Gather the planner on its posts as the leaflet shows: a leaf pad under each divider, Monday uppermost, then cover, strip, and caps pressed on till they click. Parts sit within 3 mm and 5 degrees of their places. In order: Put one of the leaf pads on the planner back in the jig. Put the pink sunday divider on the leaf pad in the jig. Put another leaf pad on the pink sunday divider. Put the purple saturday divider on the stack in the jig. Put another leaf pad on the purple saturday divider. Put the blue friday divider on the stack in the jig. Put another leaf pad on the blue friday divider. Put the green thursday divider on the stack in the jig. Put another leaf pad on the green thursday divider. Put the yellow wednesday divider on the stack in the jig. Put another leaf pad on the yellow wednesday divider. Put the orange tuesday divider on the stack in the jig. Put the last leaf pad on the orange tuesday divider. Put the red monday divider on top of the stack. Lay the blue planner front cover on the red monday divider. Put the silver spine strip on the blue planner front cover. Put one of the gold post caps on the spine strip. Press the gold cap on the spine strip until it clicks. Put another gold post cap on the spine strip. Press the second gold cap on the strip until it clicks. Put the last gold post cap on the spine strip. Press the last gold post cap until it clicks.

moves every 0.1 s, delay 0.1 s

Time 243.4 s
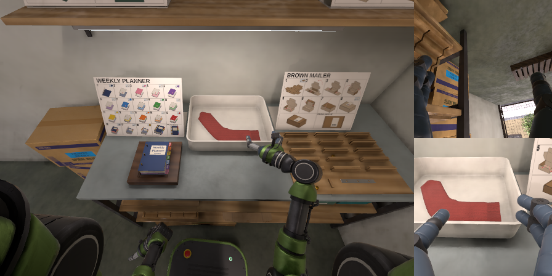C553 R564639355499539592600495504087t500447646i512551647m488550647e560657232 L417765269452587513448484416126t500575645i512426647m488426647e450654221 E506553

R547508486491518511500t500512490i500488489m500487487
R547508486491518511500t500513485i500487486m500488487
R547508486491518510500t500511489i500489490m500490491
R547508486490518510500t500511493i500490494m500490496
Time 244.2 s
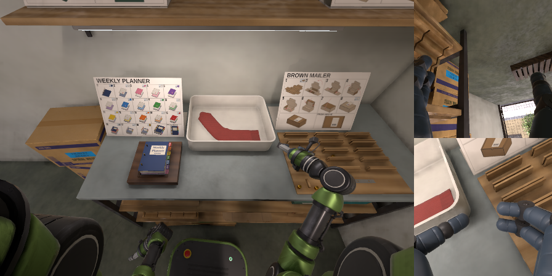C553 R596646346520561577591516463030t500476630i512524631m488523631e560657234 L417765269452587513448484416126t500575645i512426647m488426647e450654221 E506553

R548508486490517511500t500505498i500497499m500497499
R547508486490517510500t500503500i500497500m500498500
R548508486490518510500t500504498i500497499m500497499
R547509487491518511500t500499500i500500501m500500501
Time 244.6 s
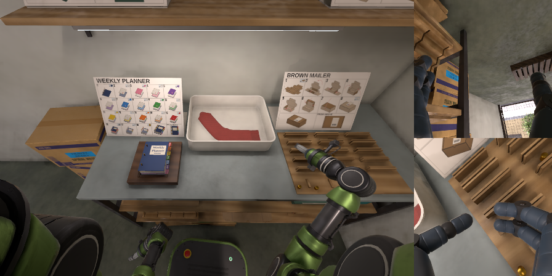C553 R612649342525572565580523444023t500480629i512520630m488520630e564657240 L417765269452587513448484416126t500575645i512426647m488426647e450654221 E506553

R548509487491518511500t500499501i500499501
R547509487491517511500
R548508486490517511500t500500501i500499500
R548508486490517511500m500500499
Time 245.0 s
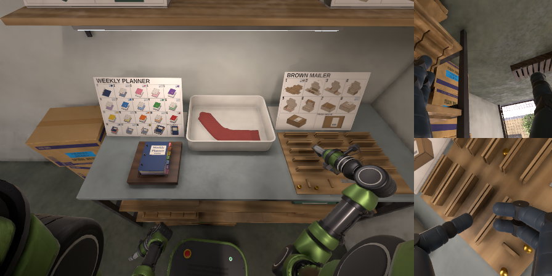C553 R629652337527581551563525427023t500479629i512519631m488519631e571657245 L417765269452587513448484416126t500575645i512426647m488426647e450654221 E506553

R548507486490517510500
R548507487491517510500
R548507487491516510500
R548507486491516510500
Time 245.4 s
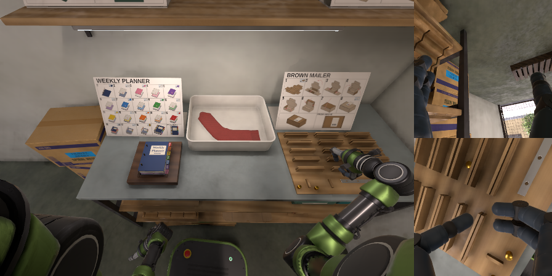C553 R645655333525590537545523414022t500480630i512519631m488519630e581654252 L417765269452587513448484416126t500575645i512426647m488426647e450654221 E506553

R548507486491516510500
R548507486491517510500
R547509487490517511500
R545511488490518511500
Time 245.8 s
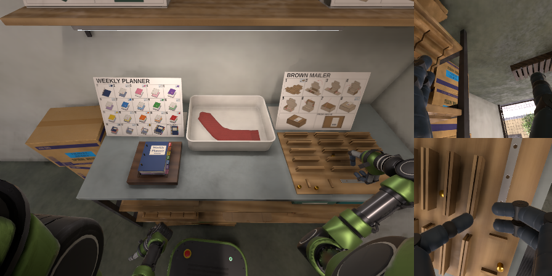C553 R661659328519596523525518405022t500480630i512519631m488519630e592650257 L417765269452587513448484416126t500575645i512426647m488426647e450654221 E506553

R539515489490518511500
R532518491490518511500
R523520493491516510500
R515520496492514509500
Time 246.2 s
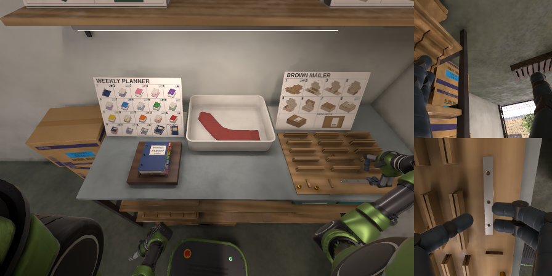C553 R675664324508599508503508400022t500480630i512519631m488519630e603644261 L417765269452587513448484416126t500575645i512426647m488426647e449654221 E506553

R508516497495510506500
R503509498497506503500
R500503499
hold
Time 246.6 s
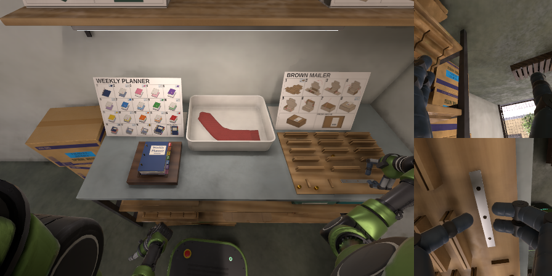C553 R679670323500600500489500401022t500480630i512519631m488519630e607641263 L417765269452587513448484416126t500575645i512426647m488426647e449654221 E506553

hold
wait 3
R498498499
hold
hold
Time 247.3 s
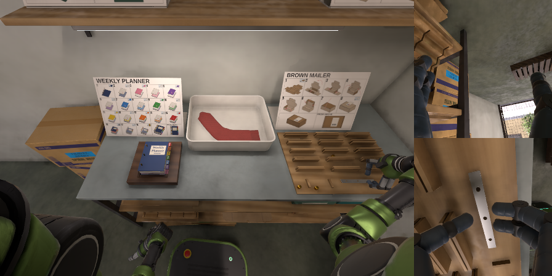C553 R679670323500600500488500401022t500480630i512519631m488519630e607641263 L417765269452587513448484416126t500575645i512426647m488426647e449654221 E506553

hold
hold
R501501500
R503504500500501499500
R503510500
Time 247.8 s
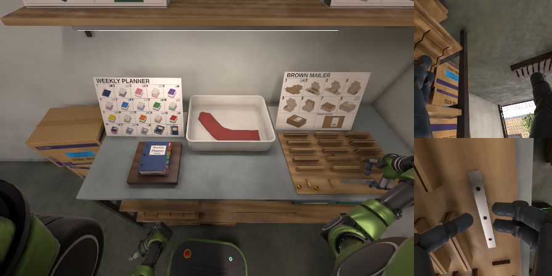C553 R679670324500600500488500401022t500480630i512519631m488519630e607641263 L417765269452587513448484416126t500575645i512426647m488426647e449654221 E506553

R502515500
R500516500
R499514499
R499509499
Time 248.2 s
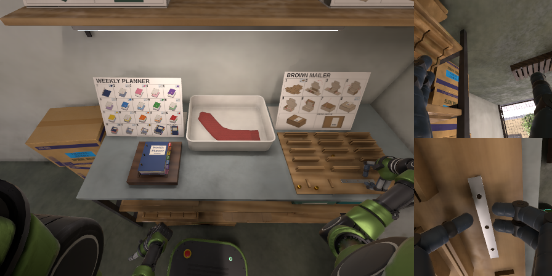C553 R680675324500600500488500401022t500480630i512519631m488519630e606641263 L417765269452587513448484416126t500575645i512426647m488426647e449654221 E506553

hold
R499501499
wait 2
Rt500505500i500495500m500496501
hold
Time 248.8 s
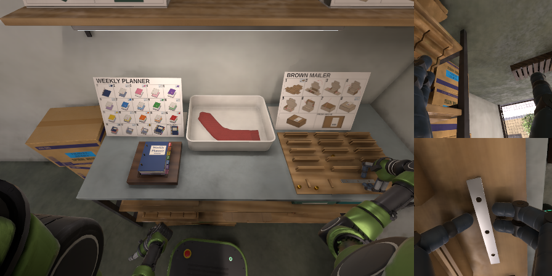C553 R680677324501600500488500401022t500480630i512519631m488519630e606642263 L417765269452587513448484416126t500575645i512426647m488426647e449654221 E506553

Rt500505500i500495500m500495500
Rt500505500i500495500m500495500
Rt500505500i500495500m500495500
Rt500505500i500495500m500495500
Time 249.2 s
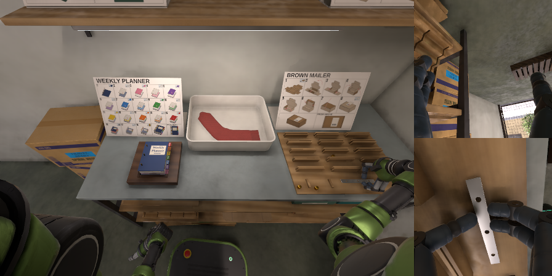C553 R680677324501600500488500401011t500485629i512513631m488514631e606642263 L417765269452587513448484416126t500575645i512426647m488426647e449654221 E506553

Rt500499500i500495500m500500499
Rt500501499i500499499m500498498
Rt500504498i500498498m500496498
Ri500498498
Rt500504498i500497498
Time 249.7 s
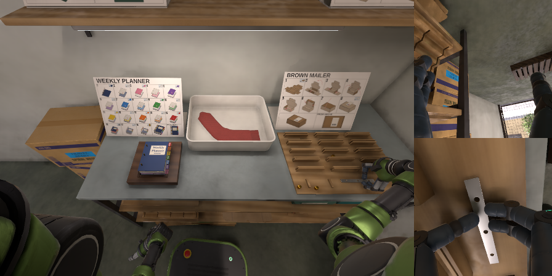C553 R680677324501600500488500401007t500487629i512510631m488513631e606642263 L417765269452587513448484416126t500575645i512426647m488426647e450654221 E506553

Rm500496498
hold
R499499499
R499496499
R499493499
R500490500
R500488500
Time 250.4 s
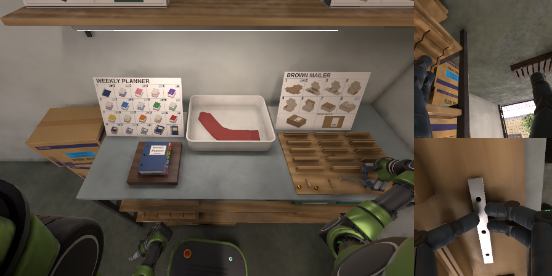C553 R680676324501600500488500401006t500487629i512511631m488511630e606642263 L417765269452587513448484416126t500575645i512426647m488426647e449654221 E506553

R499486500
R499486499
R499488499
hold
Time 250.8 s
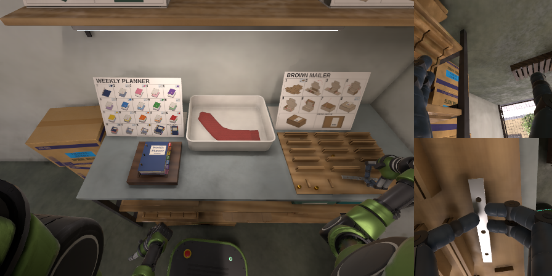C553 R680672324501600500488500401006t500487629i512511631m488511630e606641263 L417765269452587513448484416126t500575645i512426647m488426647e449654221 E506553

hold
hold
hold
R490493500500495500500
R479488501500489500500
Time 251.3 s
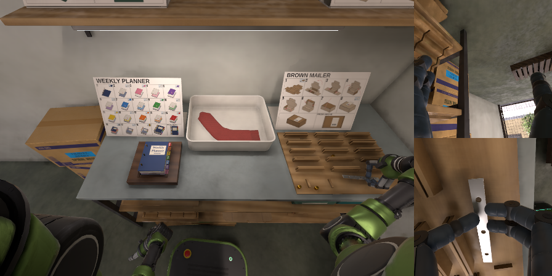C553 R680671324501600500488500401006t500487629i512511631m488511630e607641264 L417765269452587513448484416126t500575645i512426647m488426647e449654221 E506553

R462484504500484500500
R447484505500481501500
R436486507500480501500
R430488507500481501500
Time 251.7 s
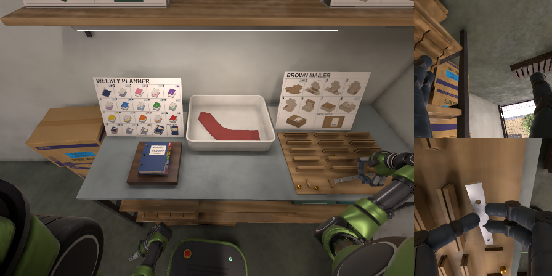C553 R667667325501600500506500400005t500488629i512511631m488510629e603643263 L417765269452587513448484416126t500575645i512426647m488426647e449654221 E506553

R428490508500482501500
R427491508500483501500t500502500m500499500
R427492508500484501500t500501502i500498501m500498501
R427493508500485501500t500503502i500496501m500497501
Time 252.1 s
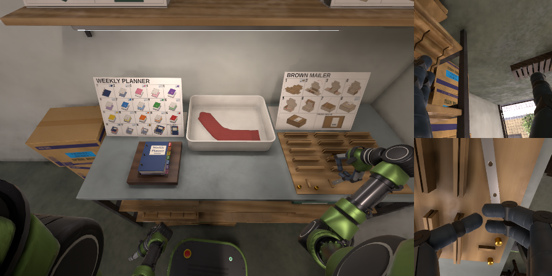C553 R644664328501600500526500404000t500491628i512508629m488509629e592649262 L417765269452587513448484416126t500575645i512426647m488426647e450654221 E506553

R427493508499487501500t500503501m500496501
R427494508499488501500t500501500i500499500m500500501
R436495507499490501500t500503498i500498499m500498499
R458497504t500504498i500497499m500497499
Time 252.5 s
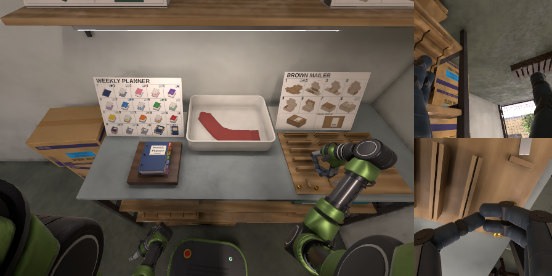C553 R620662331501600499541499409000t500493629i512505631m488507631e582652260 L417765269452587513448484416126t500575645i512426647m488426647e450654221 E506553

R480498502500497501500t500503498
R495499500i500498499m500498499
Rt500501500m500499500
R500499499500500500500
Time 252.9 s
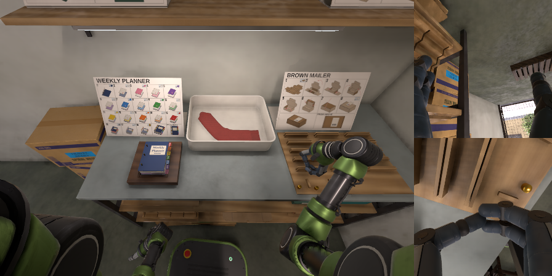C553 R612661332500600499545499410000t500495628i512504630m488505630e578653259 L417765269452587513448484416126t500575645i512426647m488426647e450654221 E506553

hold
Ri500499500
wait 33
R511489498500502500500t500500499i500500499m500500499
R523479497500505500500t500495500i500506500m500505500
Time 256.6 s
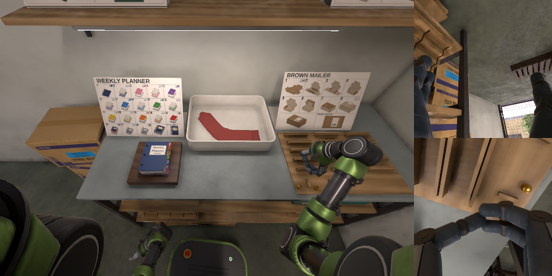C553 R612661332500600499544499410000t500495629i512504631m488505631e578653259 L417765269452587513448484416126t500575645i512426647m488426647e450654221 E506553

R540473496501508500500t500488501i500511500m500511500
R551475494500510500500t500486500i500514500m500513500
R560483493500512500500t500490500
R564490493500512500500
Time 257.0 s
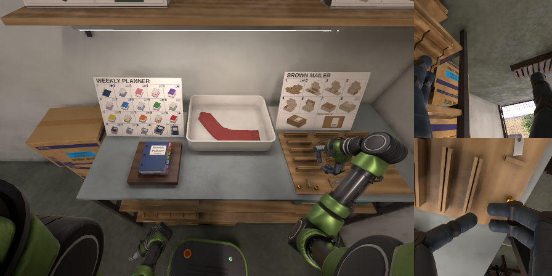C553 R626653331500600499536499407016t500483629i512515630m488516630e585650263 L417765269452587513448484416126t500575645i512426647m488426647e450654221 E506553

R565497493500513500500
R565500493500513499500
R565501493500513499500
R565501493501513499500
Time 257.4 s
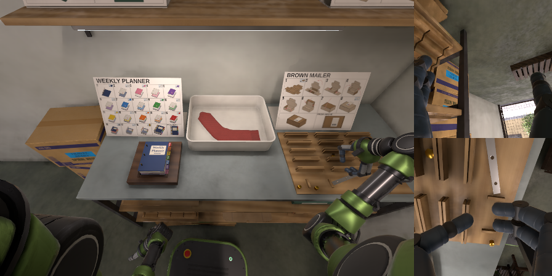C553 R648652329499600499522499402022t500480629i512519630m488519630e596646266 L417765269452587513448484416126t500575645i512426647m488426647e450654221 E506553

R564501493501513499500
R562501493501512499500
R554501494500511499500
R544501495500509499500
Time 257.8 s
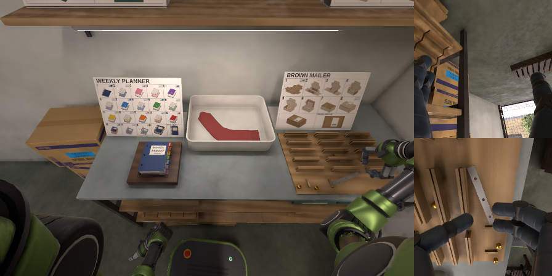C553 R669653327499600500507500400022t500480629i512519630m488519630e607640267 L417765269452587513448484416126t500575645i512426647m488426647e449654221 E506553

R528500497
hold
hold
hold
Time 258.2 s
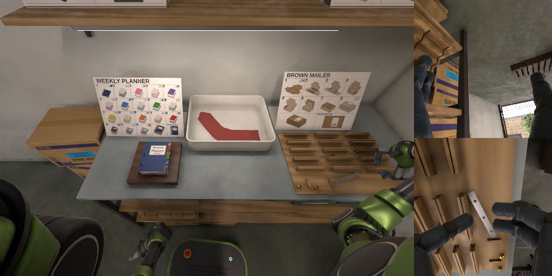C553 R679653326499600500501500400022t500480629i512519630m488519630e613635268 L417765269452587513448484416126t500575645i512426647m488426647e449654221 E506553

hold
R499496499t500491500i500509500m500509500
R499492499499501499500t500483506i500517506m500517506
R498489498t500477516i500520515m500520515
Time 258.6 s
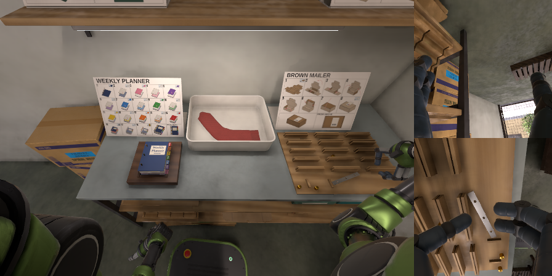C553 R679653326500600500501500400031t500475630i512523631m488523631e613635268 L417765269452587513448484416126t500575645i512426647m488426647e449654221 E506553

R497488497498500499500t500475515i500521514m500521514
R496488496t500477509i500525509m500526509
R495489496498500499500t500475502i500528503m500529503
R494490495t500479500i500522501m500522501
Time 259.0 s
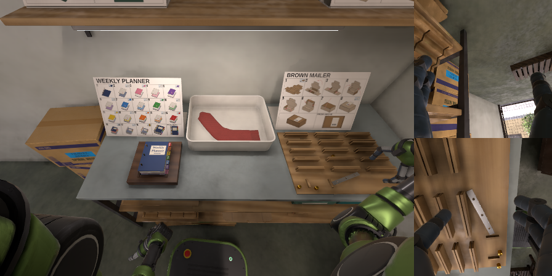C553 R678650325501600498501498400092t500444646i512553647m488554647e613634269 L417765269452587513448484416126t500575645i512426647m488426647e449654221 E506553

R493491494498500499500t500487500
R492492494t500493499i500507499m500507499
R492493493498499500500t500497500
R491495493498500500500t500498500
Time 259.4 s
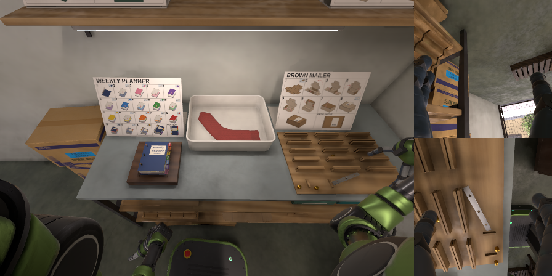C553 R676647324502600496501496400126t500426645i512572647m488572647e613635269 L417765269452587513448484416126t500575645i512426647m488426647e449654221 E506553

R491496492498500500500m500501500
R490497492498500500500i500501500
R490498493498499500500
R490499493498499500500
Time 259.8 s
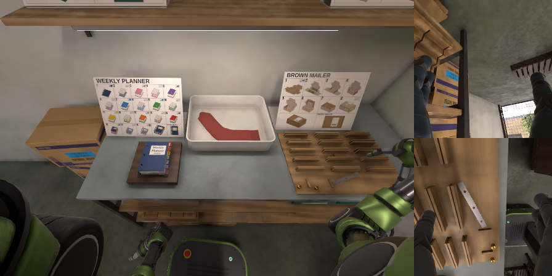C553 R673646321502600494501494400126t500425646i512574646m488574646e612636268 L417765269452587513448484416126t500575645i512426647m488426647e449654221 E506553

R490500493497499500500
R490501493
R490502494498499500500
R490503494498499500500
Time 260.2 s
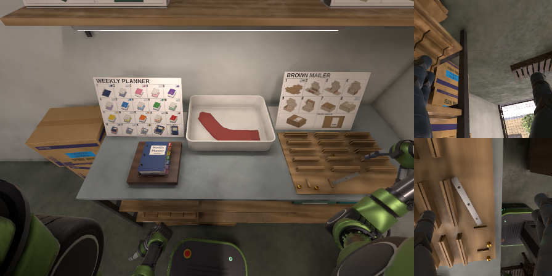C553 R670646319502600491502491400126t500425646i512574646m488574646e610637268 L417765269452587513448484416126t500575645i512426647m488426647e449654221 E506553

R491504494497499500500
R491504494
R491505494498500500500
R491505494498499500500
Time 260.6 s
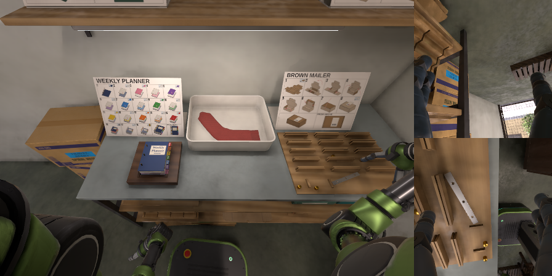C553 R668648317502599488503488401126t500425646i512574646m488574646e608639267 L417765269452587513448484416126t500575645i512426647m488426647e449654221 E506553

R491506495497499500500
R492506495
R492507496497499500500
R493507496
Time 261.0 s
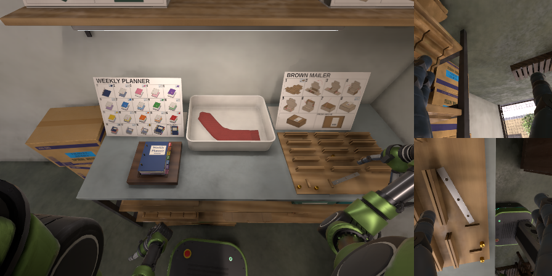C553 R665650316502599486504486401126t500425646i512574646m488574646e606641266 L417765269452587513448484416126t500575645i512426647m488426647e449654221 E506553

R493507496498499500500
R493508496498499500500
R494508496498499501500
R494509497498499501500
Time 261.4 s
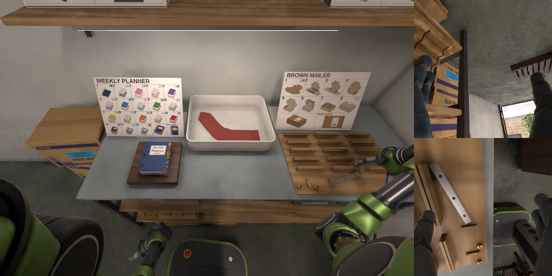C553 R663653315502599483505483402126t500425646i512574646m488574646e604642265 L417765269452587513448484416126t500575645i512426647m488426647e449654221 E506553

R495509497498499501500
R496510497498499500500
R497510498498499500500
R497509498498499500500
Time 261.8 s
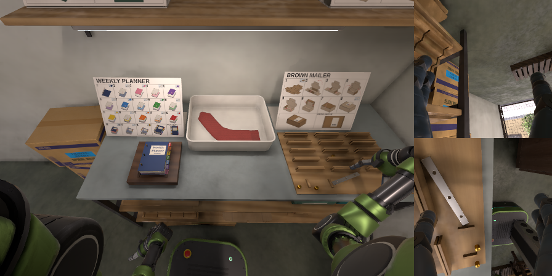C553 R662657314502598481506480402126t500425646i512574646m488574646e602643265 L417765269452587513448484416126t500575645i512426647m488426647e449654221 E506553

R497509499498499500500
R498508499
R498508499498499500500
hold
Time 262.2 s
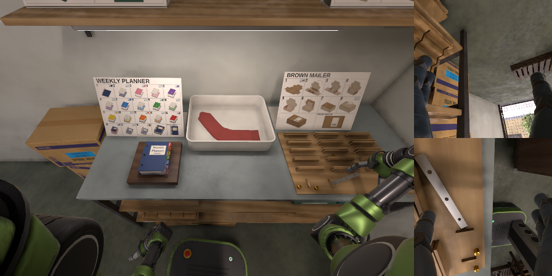C553 R661660314502598478507478403126t500425646i512574646m488574646e601644265 L417765269452587513448484416126t500575645i512426647m488426647e450654221 E506553

R499503499
R499500499
hold
hold
R499505499501501500500
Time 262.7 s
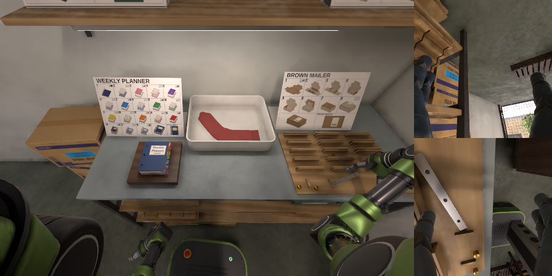C553 R661661314502597477508477403126t500425646i512574646m488574646e600644265 L417765269452587513448484416126t500575645i512426647m488426647e450654221 E506553

R499512499
R499519498
R499520498
R499516499500500499500
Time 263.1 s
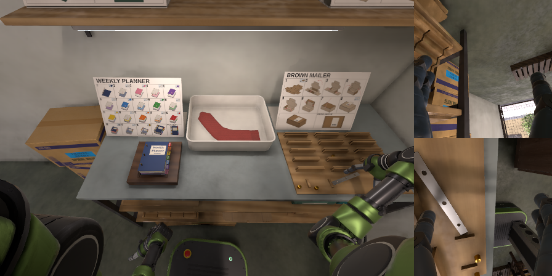C553 R661666314501597478507478403126t500425646i512574646m488574646e599645264 L417765269452587513448484416126t500575645i512426647m488426647e450654221 E506553

R499511499
R500505496
R501501492
R503499487
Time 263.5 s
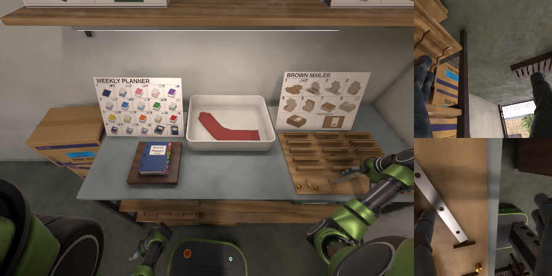C553 R661670313502597478507477403126t500425646i512574646m488574646e598646262 L417765269452587513448484416126t500575645i512426647m488426647e450654221 E506553

R504499485
R505499483
R505499484
R504499485
